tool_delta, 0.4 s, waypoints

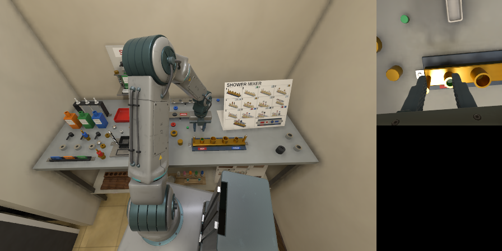R 61 624 522, -1 100 0, 100 1 2, 38. Base. Head -77 49. Camera 736, 0 75 66, 100 0 0

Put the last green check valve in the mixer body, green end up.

R594441561499500500500 B500500500
